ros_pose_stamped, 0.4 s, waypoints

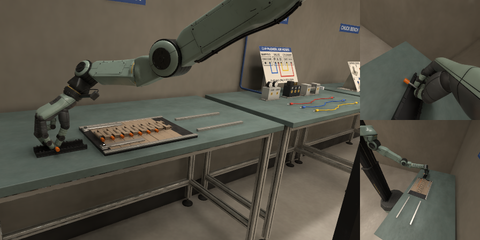R 759 213 31, 1 3 -100, 28 96 3, 2, tips 19 45 148, 31 65 150, 8 66 150, -13 49 74. Camera -80 638 403, 57 -76 -30, -79 -62 7
pose: {position: {x: 0.7589, y: 0.2128, z: 0.0314}, orientation: {x: 0.143, y: 0.990, z: 0.015, w: 0.001}}
gripper: {position: 0.0017}
thumb: {thumb_x: 0.0194, thumb_y: 0.0446, thumb_z: 0.1481}
index: {index_x: 0.0308, index_y: 0.0653, index_z: 0.1497}
middle: {middle_x: 0.0083, middle_y: 0.0656, middle_z: 0.1498}
ring: {ring_x: -0.0133, ring_y: 0.0485, ring_z: 0.0740}

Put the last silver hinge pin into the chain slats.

pose: {position: {x: 0.7590, y: 0.2128, z: 0.0460}, orientation: {x: 0.143, y: 0.990, z: 0.015, w: 0.000}}
gripper: {position: 0.0000}
thumb: {thumb_x: 0.0203, thumb_y: 0.0537, thumb_z: 0.1451}
index: {index_x: 0.0300, index_y: 0.0608, index_z: 0.1479}
middle: {middle_x: 0.0075, middle_y: 0.0610, middle_z: 0.1479}
ring: {ring_x: -0.0133, ring_y: 0.0494, ring_z: 0.0700}
